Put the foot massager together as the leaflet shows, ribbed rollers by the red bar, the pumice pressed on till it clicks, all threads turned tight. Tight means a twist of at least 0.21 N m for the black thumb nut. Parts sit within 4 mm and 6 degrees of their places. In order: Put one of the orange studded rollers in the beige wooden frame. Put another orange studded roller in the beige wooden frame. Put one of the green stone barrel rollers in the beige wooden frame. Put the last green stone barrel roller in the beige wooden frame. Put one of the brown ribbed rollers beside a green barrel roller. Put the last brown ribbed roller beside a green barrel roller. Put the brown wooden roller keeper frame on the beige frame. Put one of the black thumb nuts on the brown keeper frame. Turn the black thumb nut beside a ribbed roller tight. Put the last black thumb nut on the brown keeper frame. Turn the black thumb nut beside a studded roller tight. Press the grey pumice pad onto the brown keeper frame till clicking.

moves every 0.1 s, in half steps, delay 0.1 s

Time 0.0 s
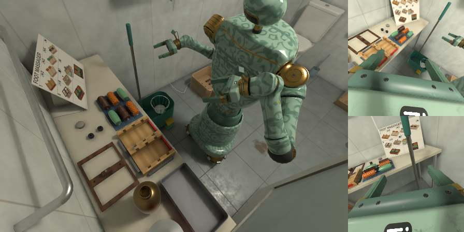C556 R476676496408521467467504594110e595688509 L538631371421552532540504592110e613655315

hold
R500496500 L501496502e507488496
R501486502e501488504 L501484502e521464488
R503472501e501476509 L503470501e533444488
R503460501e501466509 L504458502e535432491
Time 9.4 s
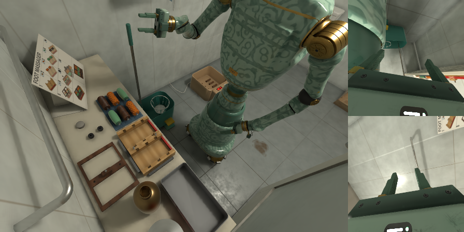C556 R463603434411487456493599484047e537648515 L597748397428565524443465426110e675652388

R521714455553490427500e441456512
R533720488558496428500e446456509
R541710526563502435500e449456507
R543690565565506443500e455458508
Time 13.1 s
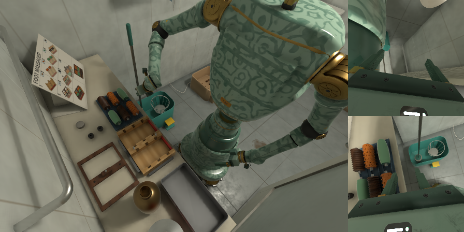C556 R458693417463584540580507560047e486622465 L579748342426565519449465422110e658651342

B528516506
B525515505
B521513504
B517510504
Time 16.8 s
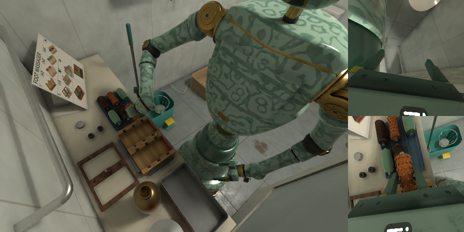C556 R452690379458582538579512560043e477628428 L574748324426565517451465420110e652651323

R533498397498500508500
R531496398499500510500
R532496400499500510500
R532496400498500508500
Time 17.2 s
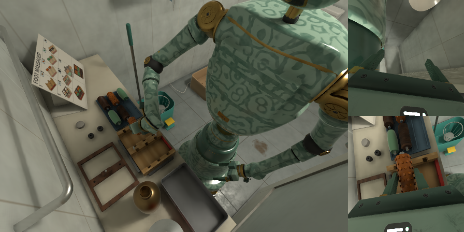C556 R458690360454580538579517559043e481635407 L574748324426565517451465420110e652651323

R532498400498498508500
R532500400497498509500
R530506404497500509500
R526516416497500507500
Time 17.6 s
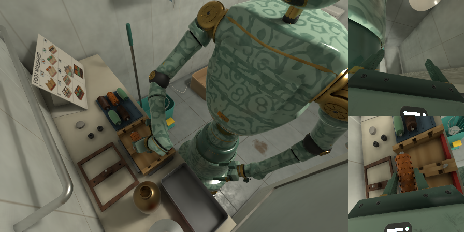C556 R465690336448576538577523559043e489635386 L574748324426565517451465420110e652651323

R517530446
R508540476
R501530494498498501500
hold
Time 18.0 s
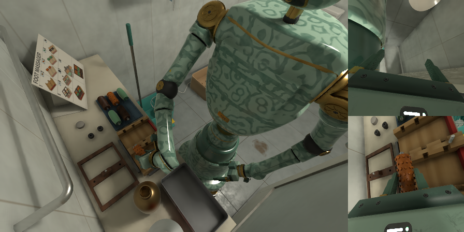C556 R469696323446575538577525559043e497633371 L574748324426565517451465420110e652651323

hold
hold
hold
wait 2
R506502501499502498500
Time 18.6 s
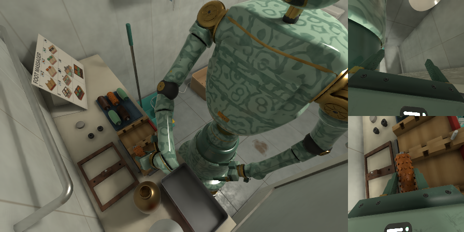C556 R469697323445575537576526559043e498633371 L574748324426565517451465420110e652651323

R508506502
R507510503
R503510501
R503510498
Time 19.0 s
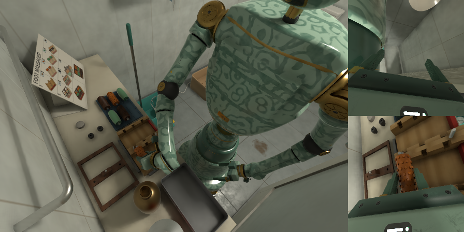C556 R470698323446575538577526558043e498633371 L574748324426565517451465420110e652651323

R504510495
R503510498
R502510499497500499500
R501516502495498496500
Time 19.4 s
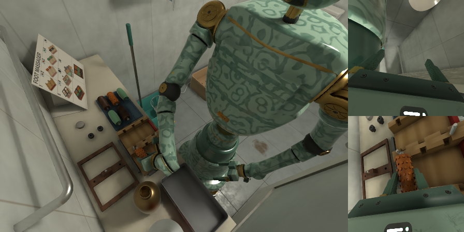C556 R470701323446575538577526558043e500633370 L574748324426565517451465420110e652651323

R499518503491496494500
R499518503490496492500
R499516503490498492500
R500510500
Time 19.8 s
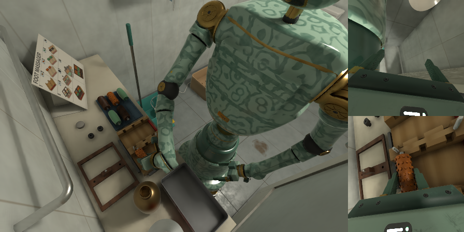C556 R470704323448579533577526559043e498634373 L574748324426565517451465420110e652651323

R501508502496500498500
R501502502499500498500
hold
hold
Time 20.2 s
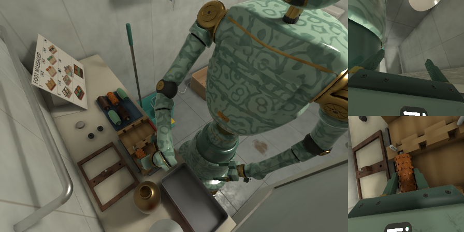C556 R470707323450581529577526559043e497635375 L574748324426565517451465420110e652651323

R500500500500502500510
R500500500500502500504
hold
hold
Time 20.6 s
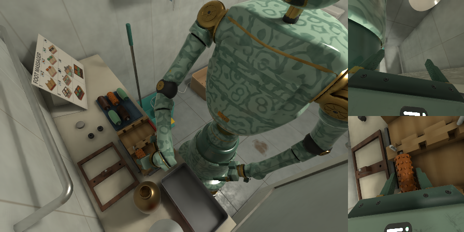C556 R470707323450582529577526558047e497635374 L574748324426565517451465420110e652651323

R504482499e489494502
R513454494
R511436505
R495432529502498499500
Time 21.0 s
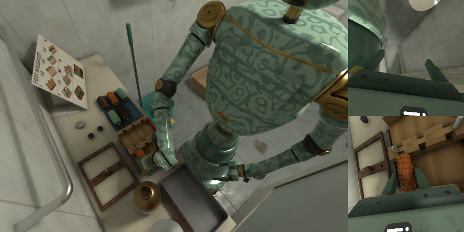C556 R471704323450582530577526558047e495634375 L574748324426565517451465420110e652652323

R475448560505498497500
R454476583505500497500
R443496595507500496500
R441502599507500496500
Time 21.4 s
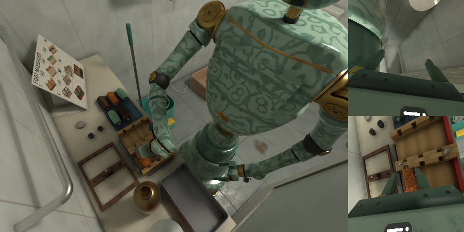C556 R468692331451582530577524559047e487634388 L574748324426565517451465420110e652652323

R442500598504500495500
R442500601504500495500
R441502599506500494500
R441502596507500496500e472468578
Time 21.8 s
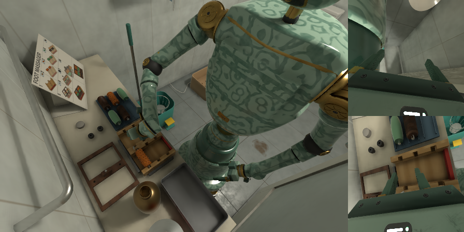C556 R454692354454583532577520561047e478632408 L574748324426565517451465420110e652652323

R441500596505500497500
R443500595504498495500
R442500598504498495500
R441500599504500495500
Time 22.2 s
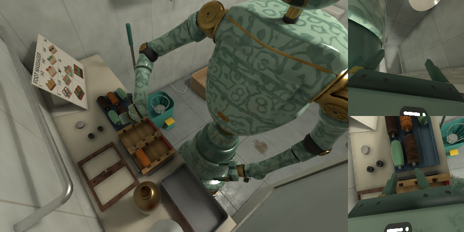C556 R442693374456583534577515562047e474625424 L574748324426565517451465420110e652652323

R441500596504500495500
R441500596504498495500
R443504595504498495500
R443510592505500497500
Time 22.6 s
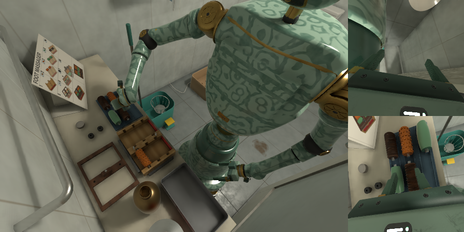C556 R429693395459584536577510563047e473618438 L574748324426565517451465420110e652652323

R451520578503500498500
R461530554
R477528530
R491514511
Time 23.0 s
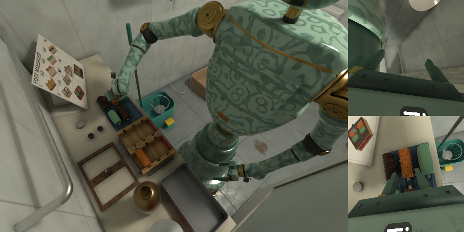C556 R420696411461584538577507563047e474615444 L574748324426565517451465420110e652652323

hold
hold
hold
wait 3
R492520510500504500500
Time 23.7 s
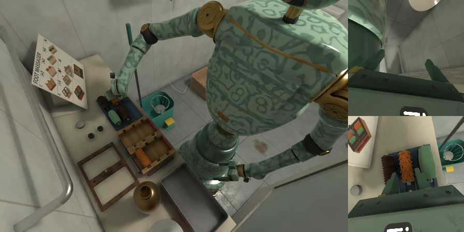C556 R417699413461584538577507563047e474615444 L574748324426565517451465420110e652652323

R483540521499506498500
R479546523499506498500
R483538518500502500500
R491524511
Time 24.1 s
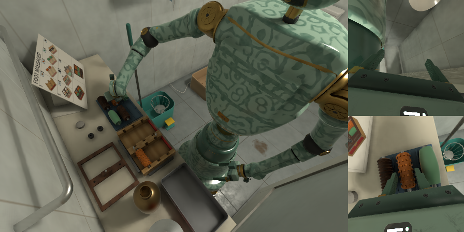C556 R414706417463584539579507561047e474619440 L574748324426565517451465420110e652652323

hold
hold
R502498499500500500481
hold
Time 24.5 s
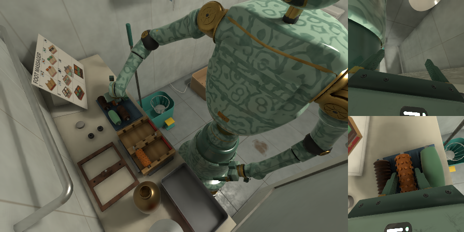C556 R413709418462584539579507561047e475620439 L574748324426565517451465420110e652652323

R500500500
hold
R500494500
R500470500
R502444496
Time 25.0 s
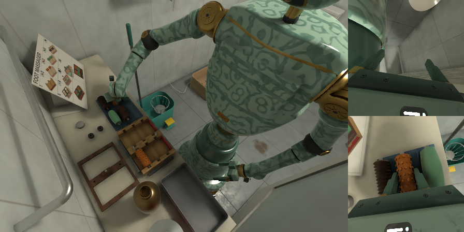C556 R413708418463584539579507561043e475620439 L574748324426565517451465420110e652652323

R513430477499500503500
R526434452498500504500
R536458428499502506500
R545484413500502507500e493516464
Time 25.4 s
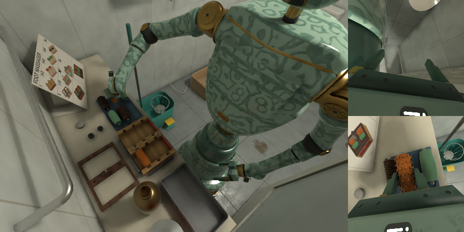C556 R416696413461584538579509561043e474615444 L574748324426565517451464420110e652652323

R551498407499502510500
R552498404499500510500
R551498407498500508500
R549498408498500508500
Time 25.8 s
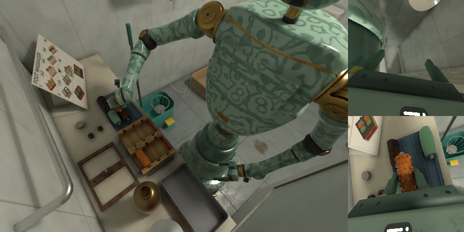C556 R426694394456581538579514560043e473620435 L574748324426565517451465420110e652652323

R551498407498500508500
R549498408498502508500
R551498407498502508500
R551498407498500508500
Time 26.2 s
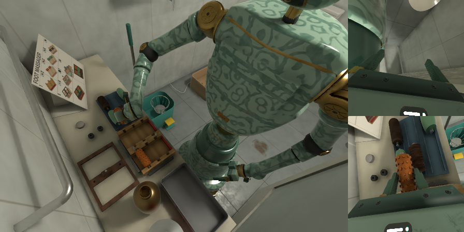C556 R437694374452579538578519559043e475627421 L574748324426565517451465420110e652652323

R549498408498500508500e523522418
R547504414498500508500e525518419
R534516439499500506500
R521528462498500504500
